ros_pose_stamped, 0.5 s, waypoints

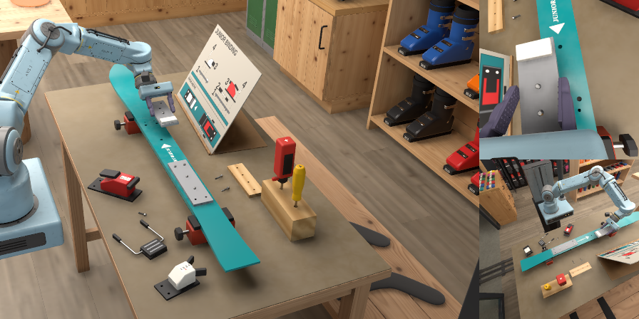R 545 264 118, 0 -76 -65, -100 0 -1, 55. Base. Camera 36 -1384 1069, 37 75 -55, 91 -41 5
pose: {position: {x: 0.5451, y: 0.2638, z: 0.1182}, orientation: {x: 0.640, y: -0.643, z: 0.300, w: 0.296}}
gripper: {position: 0.0547}
base: {forward: 0.0000, left: 0.0000, turn_left: 0.000}

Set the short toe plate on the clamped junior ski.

pose: {position: {x: 0.5137, y: 0.2405, z: 0.0920}, orientation: {x: 0.640, y: -0.642, z: 0.299, w: 0.299}}
gripper: {position: 0.0454}
base: {forward: 0.0000, left: -0.0002, turn_left: 0.000}
